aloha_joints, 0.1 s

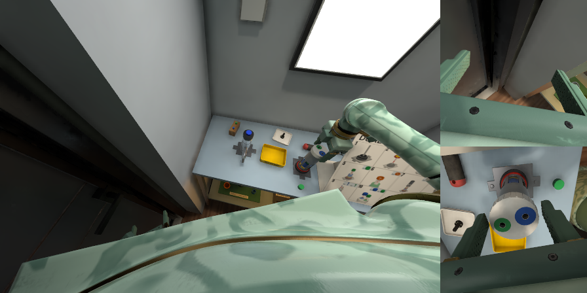R joints -15 63 7 111 97 -109 -22, 304 -473 164, 0 0 -100, -95 32 0, 71. L joints -43 19 -23 113 -52 -48 -83, 211 242 24, 76 20 -61, 25 -97 -1, 110. Torso joints 497. Base. Camera 92 -15 671, 53 -11 -84, -21 -98 0
[-0.752, 0.327, -0.408, 1.976, -0.900, -0.838, -1.451, 1.00, -0.260, 1.104, 0.131, 1.931, 1.695, -1.898, -0.378, 0.65, 0.497, 0.000, 0.000, 0.000]

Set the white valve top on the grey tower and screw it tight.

[-0.752, 0.327, -0.408, 1.976, -0.900, -0.838, -1.451, 1.00, -0.259, 1.106, 0.130, 1.930, 1.697, -1.898, -0.378, 0.45, 0.497, 0.000, 0.000, 0.000]
